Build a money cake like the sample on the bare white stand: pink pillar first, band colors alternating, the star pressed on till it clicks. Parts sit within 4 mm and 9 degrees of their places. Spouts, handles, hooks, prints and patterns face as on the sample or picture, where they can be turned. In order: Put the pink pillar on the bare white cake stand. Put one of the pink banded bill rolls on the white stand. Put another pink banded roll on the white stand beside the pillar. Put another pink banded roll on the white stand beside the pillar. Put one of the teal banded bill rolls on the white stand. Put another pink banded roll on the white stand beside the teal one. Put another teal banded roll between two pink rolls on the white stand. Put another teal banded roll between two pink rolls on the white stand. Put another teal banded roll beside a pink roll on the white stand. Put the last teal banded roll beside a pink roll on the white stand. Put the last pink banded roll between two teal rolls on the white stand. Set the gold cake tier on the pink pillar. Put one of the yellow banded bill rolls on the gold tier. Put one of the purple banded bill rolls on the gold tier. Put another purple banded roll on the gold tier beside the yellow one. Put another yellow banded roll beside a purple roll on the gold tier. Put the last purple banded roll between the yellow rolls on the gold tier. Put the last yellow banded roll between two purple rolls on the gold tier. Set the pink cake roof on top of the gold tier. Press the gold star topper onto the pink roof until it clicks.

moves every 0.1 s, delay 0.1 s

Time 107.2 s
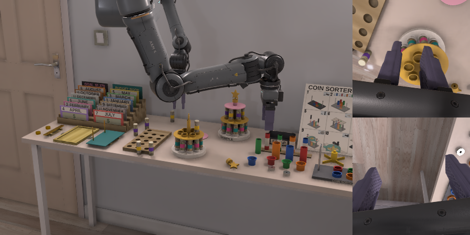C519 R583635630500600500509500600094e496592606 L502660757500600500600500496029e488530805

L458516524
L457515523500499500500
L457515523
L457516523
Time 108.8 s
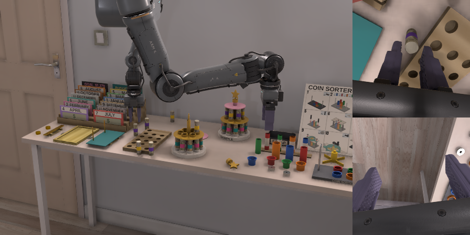C519 R583635630500600500509500600094e496592606 L452685783500600500600500497029e473546800

L501519499e499517492
L500511500500500500488
L501505501
L499502500
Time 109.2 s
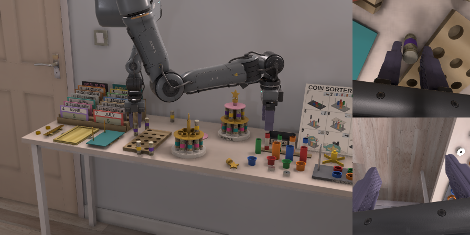C519 R583634630500600500509500600094e496592606 L453692783500600500600500498029e473551798

L500501500
hold
hold
hold
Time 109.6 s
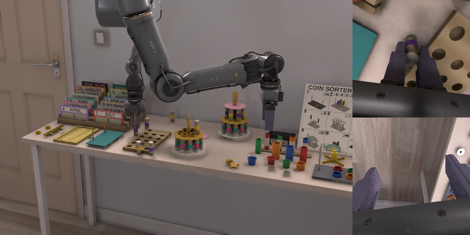C519 R583635630500600500509500600094e496592606 L453692783500600500600500498019e472551798

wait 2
L500488500
L501477500500501500500
L501477500501508500500
L502483497500515500500
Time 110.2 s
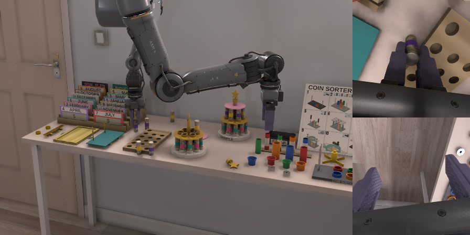C519 R583635630500600500509500600094e496592606 L453685783500600500600500493019e474545801

L505486494500518500500
L508486494500519500500
L509487492500519500500
L510489491500519500500
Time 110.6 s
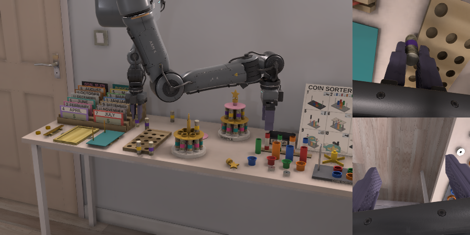C519 R583635630500600500509500600094e496592606 L456679780500600500594500465019e477540803

L510490489500519500500
L510491490500519500500
L511492489500519500500
L511492489500518500500
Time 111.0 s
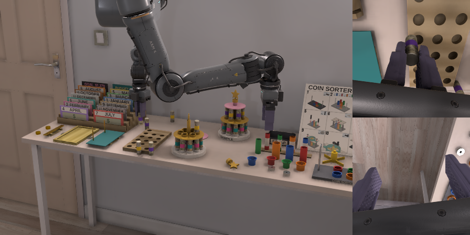C519 R583635630500600500509500600094e496592606 L461674775500600500579500439019e480537804

L511492489500518500500
L512493489499519500500
L512493489500519501500
L512494489500519500500
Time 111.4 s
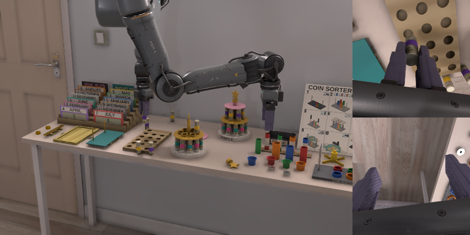C519 R583635630500600500509500600094e496592606 L466671770500600500558500419019e482534805

L512494488500519500500
L512494488500518500500
L512494488500518500500
L512494488500519500500
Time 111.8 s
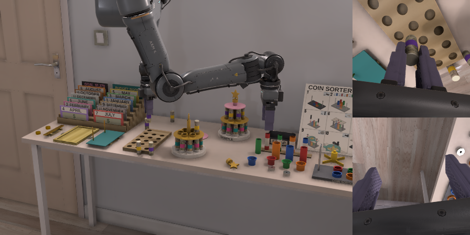C519 R583635630500600500509500600094e496592606 L471668765500600500533500405019e483533805

L512494489500519500500
L512494489500519500500
L512494488500519500500
L512495488500518500500
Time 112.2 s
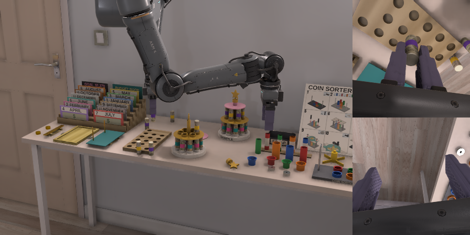C519 R583635630500600500509500600094e496592606 L477666760500600500503500400019e485533805

L512494488500518500500
L512494488499519500500
L512494489500519500500
L512494489500519500500
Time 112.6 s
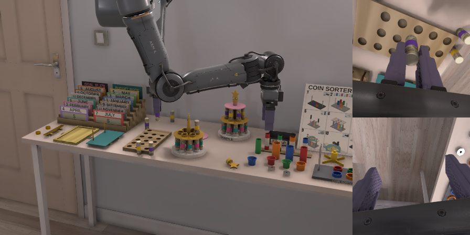C519 R583635630500600500509500600094e496592606 L483663755500600500474500403019e486533805

L512494488500519501500
L512494488500519500500
L512494488500518500500
L512495488500518500500
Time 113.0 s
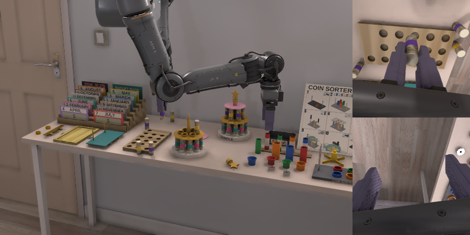C519 R583635630500600500509500600094e496592606 L488660750500600500447500415019e488533805

L512495489500519500500
L511494488500519500500
L512494488500518500500
L513494488500518500500
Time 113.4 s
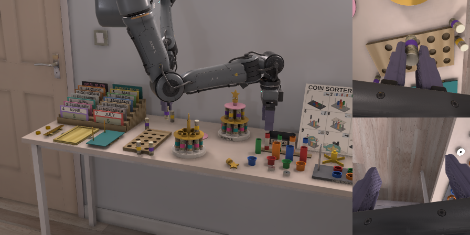C519 R583635630500600500509500600094e496592606 L493658745500600500425500434019e489535804

L512494488500519501500
L512494489500519501500
L512495489500519500500
L512495488500519500500
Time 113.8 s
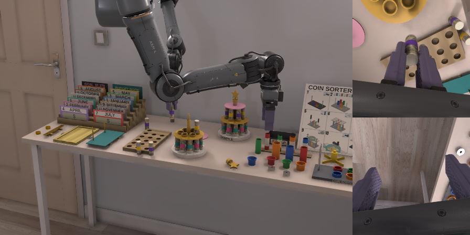C519 R583635630500600500509500600094e496592606 L499655740500600500409500459019e492538803

L512495488500519500500
L512495488500518500500
L512496489500518500500e511508495
L512496489500517500500
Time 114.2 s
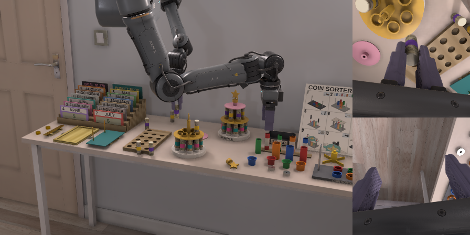C519 R583635630500600500509500600094e496592606 L504653734500600500401500487019e496542801

L510498490500514500500
L506501493500511501500
L504501497500507500500
hold
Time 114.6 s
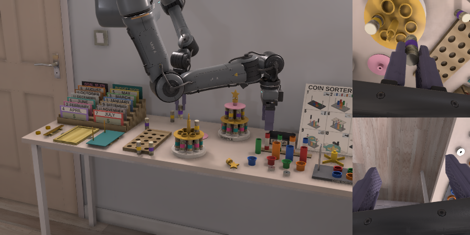C519 R583634630500600500509500600094e496592606 L508653731500600500400500504019e498545799

L499500500
hold
hold
hold
L500513499
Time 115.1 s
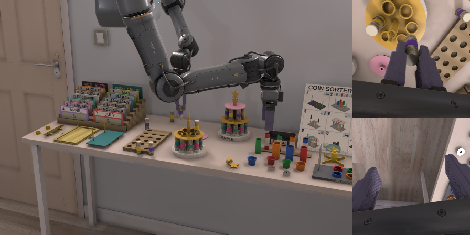C519 R583635630500600500509500600094e496592606 L508653731500600500400500505019e498545799

L499526499
L499531499
L500530500
L500524500
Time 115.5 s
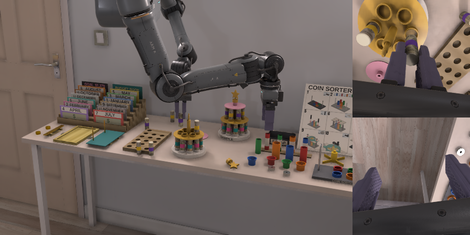C519 R583635630500600500509500600094e496592606 L508665731500600500400500505019e498551796

L500516500
L500508500
L500504500500500500510
hold
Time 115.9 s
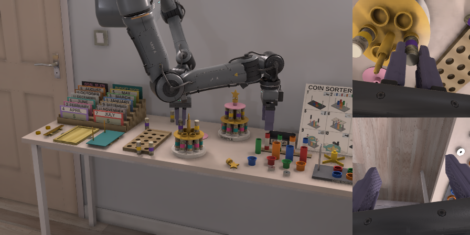C519 R583635630500600500509500600094e496592606 L508670731500600500400500505019e498554794

hold
hold
L500500500
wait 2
L500488500
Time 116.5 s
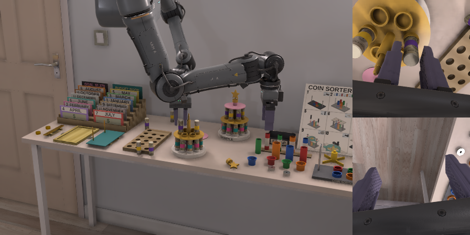C519 R583635630500600500509500600094e496592606 L508670731500600500400500505029e498554794

L498477503500499500500
L490482519500493500500
L481494535500487500500
L475503544500485500500
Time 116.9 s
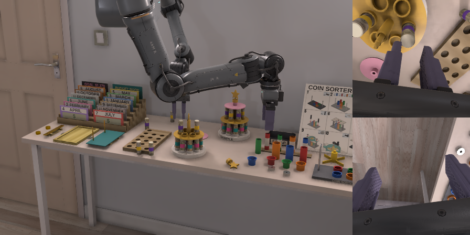C519 R583635630500600500509500600094e496592606 L503664739500600500400500494029e494544800

L474508546500485500500
L475510546500484500500
L475510546500484500500
L474511546500485500500
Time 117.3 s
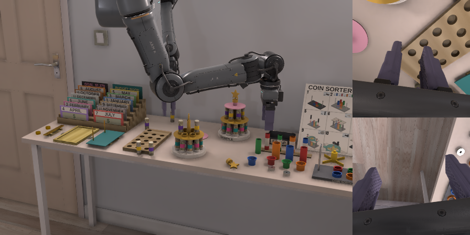C519 R583635630500600500509500600094e496592606 L491668759500600500405500470029e489534804

L474511546500485500500
L475510546500484500500
L474510545500484500500
L474511545500484500500
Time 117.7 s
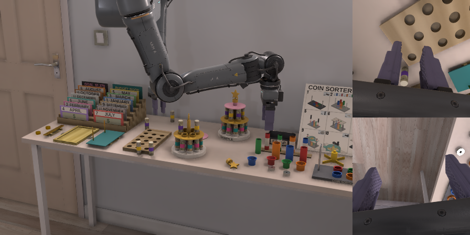C519 R583634630500600500509500600094e496592606 L479672779499600500415500448029e486531805

L475512545500485500500
L476514543500485500500
L478517539500486500500
L483520529500488500500
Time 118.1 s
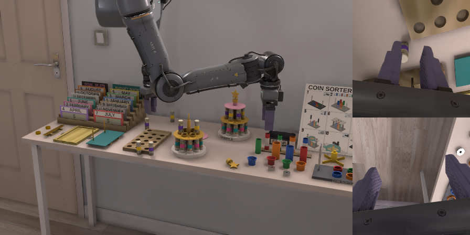C519 R583635630500600500509500600094e496592606 L468679798499600499429499430029e483535805

L489520519501491500500
L495513509501495500500
hold
hold
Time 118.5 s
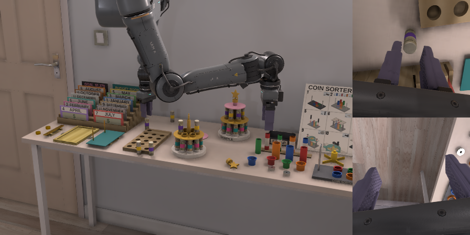C519 R583635630500600500509500600094e496592606 L465685803499600500435500424029e481541803

hold
L500511500
L500521501
L500519499
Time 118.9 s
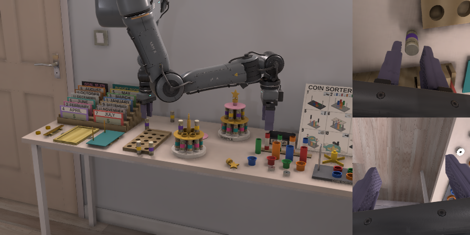C519 R583635630500600500509500600094e496592606 L465689804499600500435500424029e480545801

L500511500500500499488
L500505501
hold
L501501500
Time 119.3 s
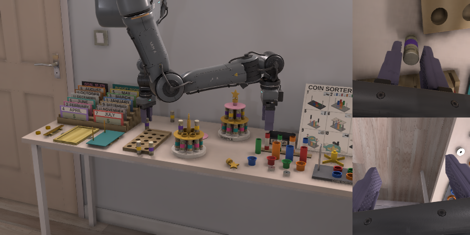C519 R583635630500600500509500600094e496592606 L465692804500600500435500424029e479548799

hold
hold
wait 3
L500489500
L501476498
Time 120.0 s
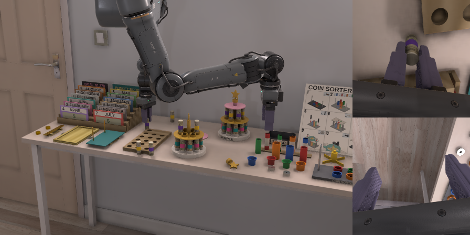C519 R583635630500600500509500600094e496592606 L465692803500600500435500424019e480546800

L507467492500499501500
L515464482500498500500
L521464475500498500500
L523465472500498500500
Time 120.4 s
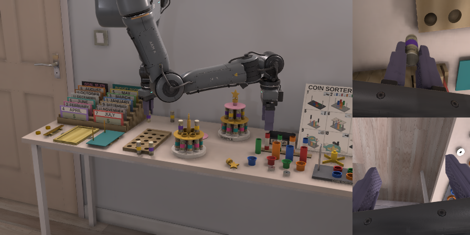C519 R583635630500600500509500600094e496592606 L470677798500600500437500423019e484531806

L526470469499498500500
L528474466499498500500
L530479464500498500500
L530483463500498500500
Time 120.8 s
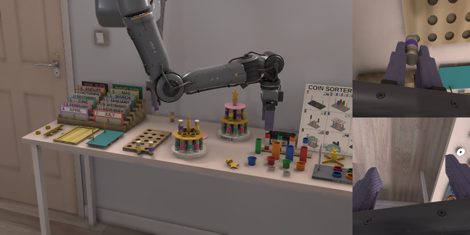C519 R583635630500600500509500600094e496592606 L482664784500600500439500421019e487521807

L531486462500498500500
L532488461500498500500
L533490461499497500500
L532491461
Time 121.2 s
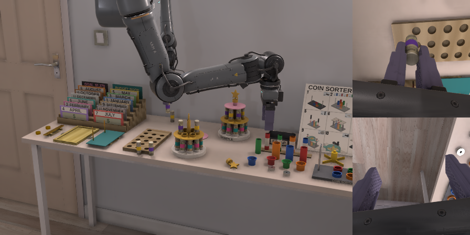C519 R583635630500600500509500600094e496592606 L496658767500600500442500419019e489522807

L532491461500498501500
L532492460500498500500
L531492462500498500500
L528493465500498501500e517528489
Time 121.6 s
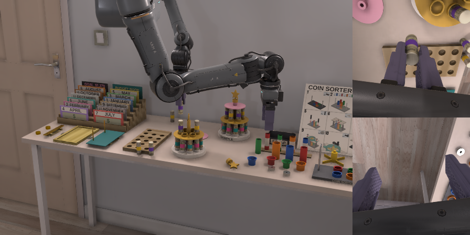C519 R583635630500600500509500600094e496592606 L511654750500600500444500417019e493533804

L525497470500498500500
L520501477
L509501487
hold
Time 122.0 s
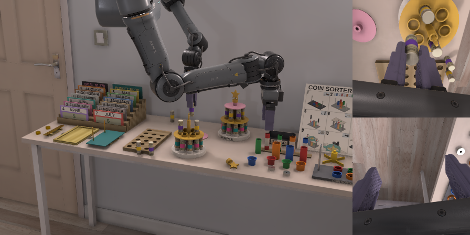C519 R583635630500600500509500600094e496592606 L521653738500600500446500416019e499542800

hold
hold
L500514500
L500527501
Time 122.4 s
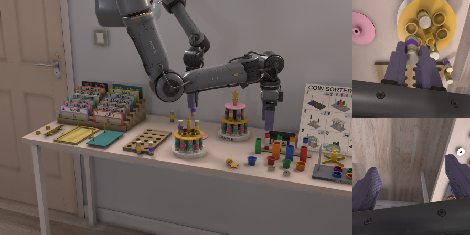C519 R583635630500600500509500600094e496592606 L522653738500600500446500416019e499544799

L499531500
L499530500
L500524500500500500500
L500516500
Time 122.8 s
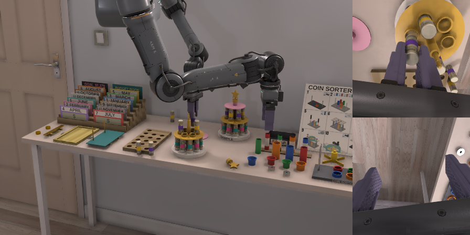C519 R583635630500600500509500600094e496592606 L521667738500600500446500416019e499551796

L500508501
L500504500500500500510
hold
hold
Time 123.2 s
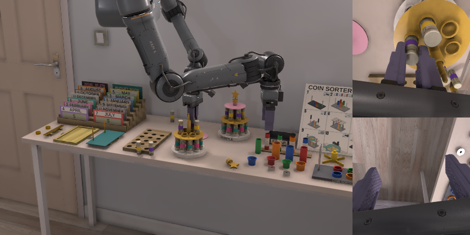C519 R583635630500600500509500600094e496592606 L521670738500600500446500416019e499552795

L500500500
hold
hold
L500488500
L500475502
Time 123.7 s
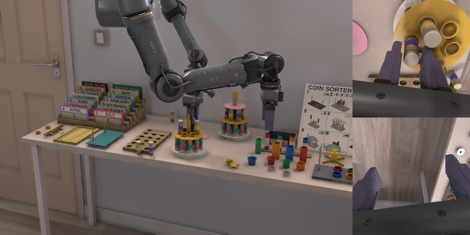C519 R583635630500600500509500600094e496592606 L521670738500600500446500416029e499551795

L497473516
L493477529
L490489540500499500500
L490501546
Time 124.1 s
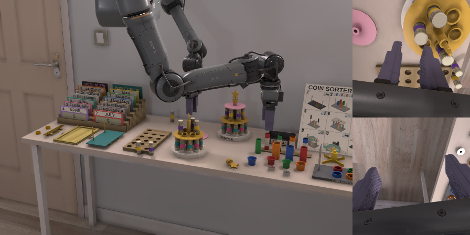C519 R583635630500600500509500600094e496592606 L519659747500600500446500416029e495538802

L489508549
L489510548
L488511548500499500500
L489511548
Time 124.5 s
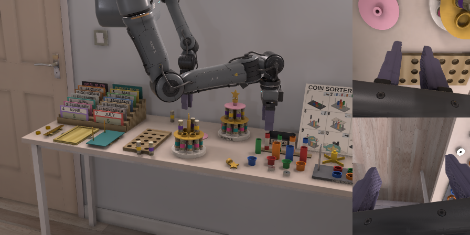C519 R583635630500600500509500600094e496592606 L514662768500600500447500415029e492528805

L489512548
L488512548
L488511547500499500500
L489511547
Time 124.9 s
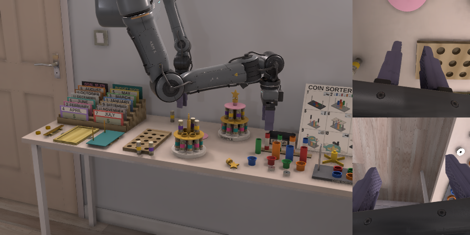C519 R583635630500600500509500600094e496592606 L508668790500600500448500415029e490526806

L489511547
L489512547
L489512547500499500500
L489513547
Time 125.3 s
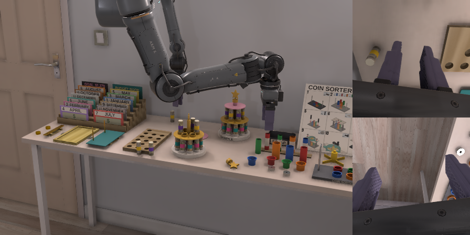C519 R583635630500600500509500600094e496592606 L503673811500600500449500414029e489530805

L489515544
L491517539
L494520530501499500500
L495520520
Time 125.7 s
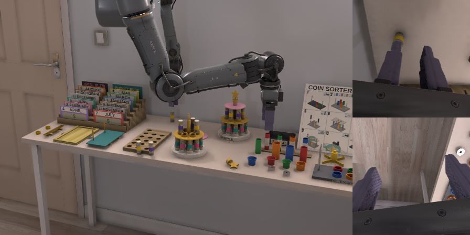C519 R583635630500600500509500600094e496592606 L498680829500600499449499414029e488541802

L497512509
hold
L501500501
hold
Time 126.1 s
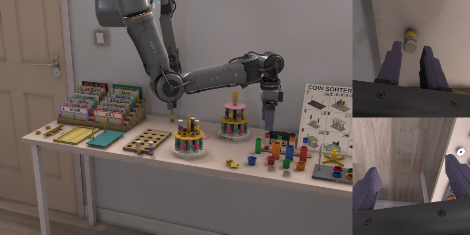C519 R583634630500600500509500600094e496592606 L497684833500600500450500413029e488546800

L500502500
L500511501
L501520501
L501519499
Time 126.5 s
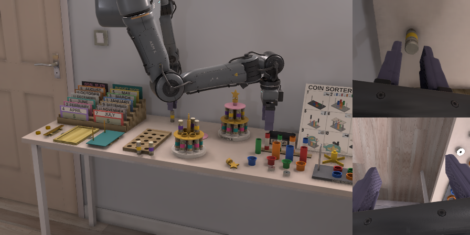C519 R583635630500600500509500600094e496592606 L497688834500600500450500413029e488552797

L500511500500500500488
L500505501
hold
L500501500
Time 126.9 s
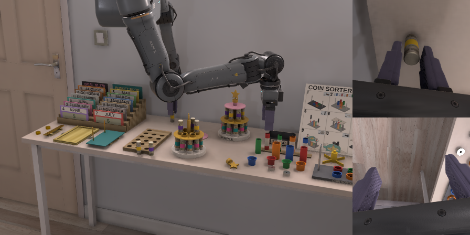C519 R583635630500600500509500600094e496592606 L497692833500600500450500413029e488556795

hold
hold
hold
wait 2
L500489500
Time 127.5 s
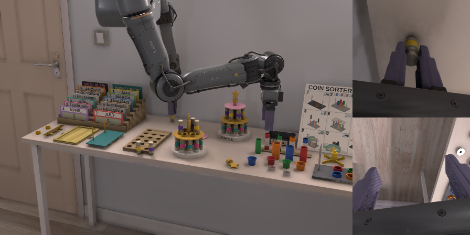C519 R583635630500600500509500600094e496592606 L497692833500600500450500413019e488556794

L500477499500499500500
L500473499500493500500
L500476493500486500500
L499479487500482500500
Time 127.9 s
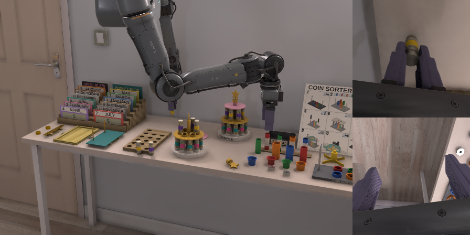C519 R583635630500600500509500600094e496592606 L497683832500600500457500410019e487542802

L499481484500481500500
L499483481499481500500
L499485479499481499500
L498486479500482500500
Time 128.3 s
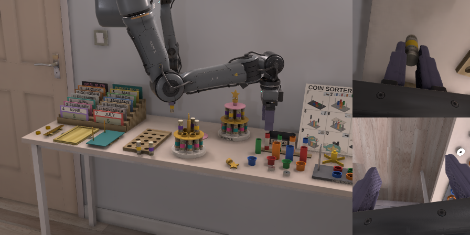C519 R583635630500600500509500600094e496592606 L497675825500600500485500401019e487531805

L498487478500482500500
L499488477500482500500
L498489477499482500500
L498489477499481500500
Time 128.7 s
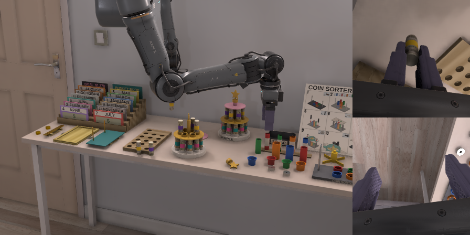C519 R583635630500600500509500600094e496592606 L496669815500600500513500401019e488524807

L498489477500481500500
L499489477500482500500
L499490477500482500500
L498490477500481500500
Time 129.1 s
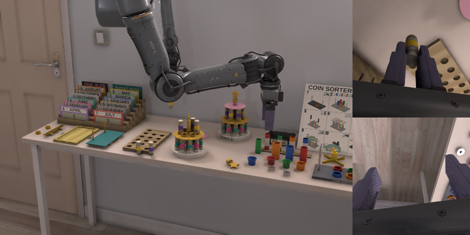C519 R583635630500600500509500600094e496592606 L496664804500600500541500409019e488519807

L498490476500481500500
L499489476500482500500
L500490476499482500500
L499491476499481500500
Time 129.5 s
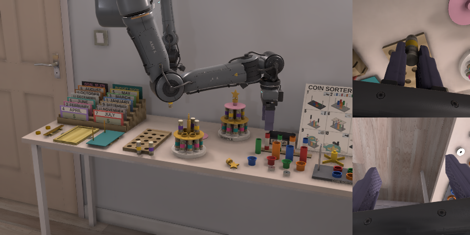C519 R583635630500600500509500600094e496592606 L496659794500600500565500424019e489515807

L500491477500481500500
L501492476500482500500
L501493475500482500500
L501493475500482500500
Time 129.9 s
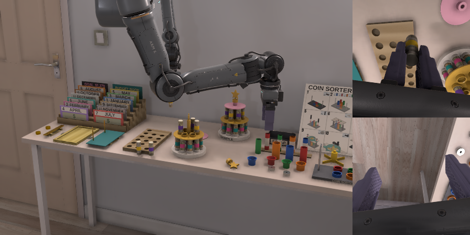C519 R583635630500600500509500600094e496592606 L496656783500600500584500446019e489514807

L502494475500482500500
L504495475500482500500
L504495475500481500500
L504496475500481500500
